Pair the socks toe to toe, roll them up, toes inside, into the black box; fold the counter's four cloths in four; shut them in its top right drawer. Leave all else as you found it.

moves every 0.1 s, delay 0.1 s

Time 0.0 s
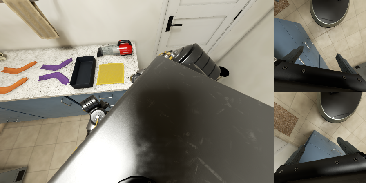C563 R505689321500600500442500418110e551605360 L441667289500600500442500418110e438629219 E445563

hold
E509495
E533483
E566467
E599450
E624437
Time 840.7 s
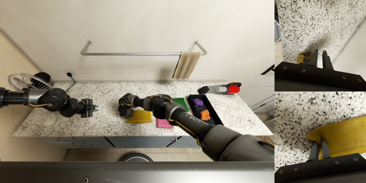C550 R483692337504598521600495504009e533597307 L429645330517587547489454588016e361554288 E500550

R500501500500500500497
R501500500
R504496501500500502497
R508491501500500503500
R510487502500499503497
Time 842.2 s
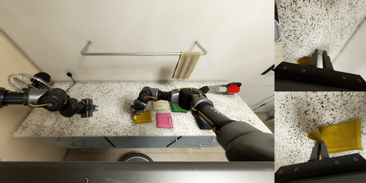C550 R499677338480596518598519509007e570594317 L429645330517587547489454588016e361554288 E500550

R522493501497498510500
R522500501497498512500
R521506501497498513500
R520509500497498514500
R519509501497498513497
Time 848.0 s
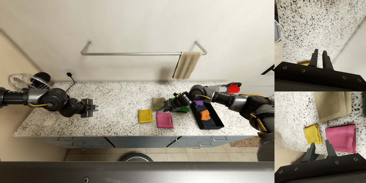C550 R553663335453588510588548499034e633583294 L429645330517587547489454588016e361554288 E500550

R529500488501509501500
R530500488501509501500
R532500487501510501500
R534500486502510501500
R535499487502510501500
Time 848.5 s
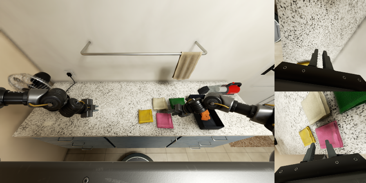C550 R569663329454586520586549484034e646580278 L429645330517587547489454588016e361554288 E500550

R536499486502511501500
R538500485501512501500
R540500484501512501500
R540500484502512501500
R541500483502513501500
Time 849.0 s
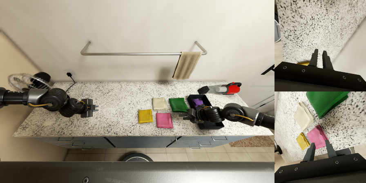C550 R589663322458585532580551469034e656573260 L429645330517587547489454588016e361554288 E500550

R543500483502513501500
R543499483502513501500
R543499483502513501500
R544500482502514501500
R544501483503514502500
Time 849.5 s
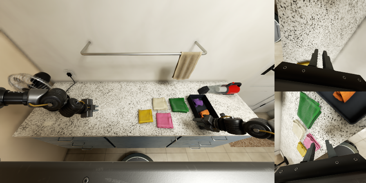C550 R611662313466583544570554452034e661562244 L429645330517587547489454588016e361554288 E500550

R544502483505513501500
R543504484506513500500
R542505483507513501500
R541505484507513501500
R541504484507512500500
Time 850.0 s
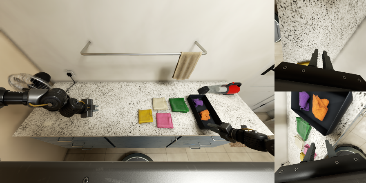C550 R634664304476578558555560442034e663554236 L429645330517587547489454588016e361554288 E500550

R540504485508512500500
R538505486507512500500
R536505486507511500500
R535504487507511500500
R533504487506510501500
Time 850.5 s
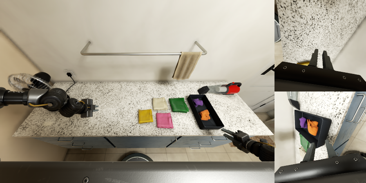C550 R655666296490569571542568440034e663556235 L429645330517587547489454588016e361554288 E500550

R532504488505510500500
R531503488505510500500
R530503488506509500500
R529503488506509500500
R528504488505509500500e496519502
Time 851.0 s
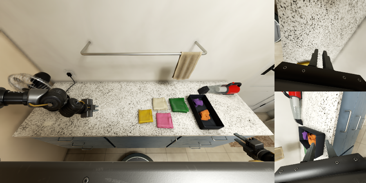C550 R673668290502562579530575441034e662564235 L429645330517587547489454588016e361554288 E500550

R528503489505509500500
R526502491505508500500
R516502493
hold
R501500500500501499500
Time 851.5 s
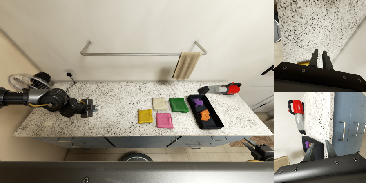C550 R685670284512555582522579443034e659573234 L429646330517587547489454588016e361554288 E500550

hold
hold
hold
R500501500
R500503500 L500499500
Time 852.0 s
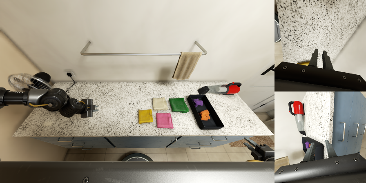C550 R686670284514555582522579443034e660574234 L429646330517587547489454588016e361554288 E500550

R499506500e500506500 Le499502499
R499508500e501508500 Le499503499
R500510499e501510500 Le499503499
R501511500e500511500 Le500503500
R500513500e500514500 Le500503500
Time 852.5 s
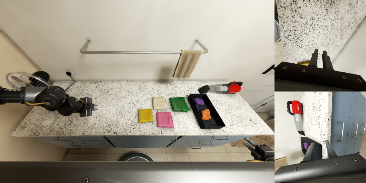C550 R686670284514555582522579443034e660573234 L429642330517587547489454588016e361552287 E500550

R500516500e500516500 Le500504500
R500518500e500518500 Le500504500
R500519500e500519500 Le500504499
R500519500e500519500 L500499501e500503499
R499521500e500521500 Le500505499
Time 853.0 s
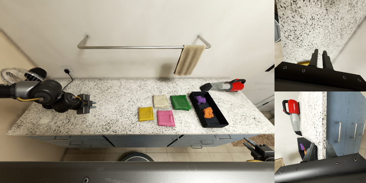C550 R686670284513555582522579443034e659573234 L429633330517587547489454588016e361545287 E500550

R500522500e500522500 Le500505499
R500522499e500523500 L500500500500500500500e500505498
R500522499e500522500 Le500504498
R500523500e500523500 Le500505497
R500522500e500522500 Le501506497
